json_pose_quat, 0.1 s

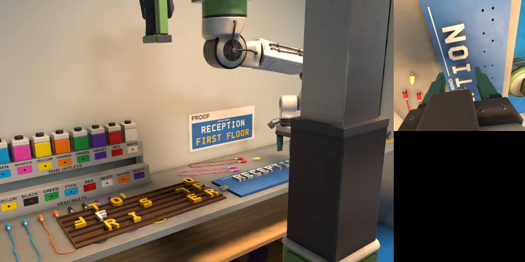R 514 -510 936, 0 0 -100, -100 0 0, 64. Base. Camera -553 700 1406, 81 -54 -23, -56 -83 -2
{"arm": {"position": [0.514, -0.510, 0.936], "rotation": [0.002, -0.708, 0.707, 0.001], "gripper": 0.064}, "base": [0.000, 0.000, 0.000]}

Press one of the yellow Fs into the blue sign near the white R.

{"arm": {"position": [0.514, -0.511, 0.936], "rotation": [0.002, -0.708, 0.706, 0.001]}, "base": [0.000, 0.041, 0.002]}
